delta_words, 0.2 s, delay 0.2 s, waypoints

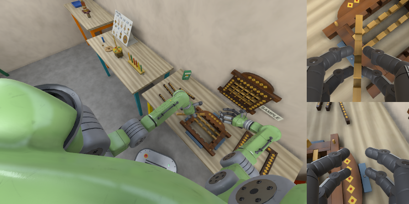R 494 732 321, -40 58 71, 87 0 49, 23, tips 18 -19 147, 18 19 147, -18 19 147, -18 -20 146. L 282 735 322, 53 85 1, 0 1 -100, 13, tips 18 15 147, 18 -14 146, -18 -12 146, -18 12 145. Base. Camera 835, 0 87 49, 100 0 0

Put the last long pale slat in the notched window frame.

R right 1 down 1 tipaway 0 open 1t500499500i500500500m500500500r500500501 L right 30 near 40 cw 18 close 1t500500500i500500500m500516493r500484493 B501500500
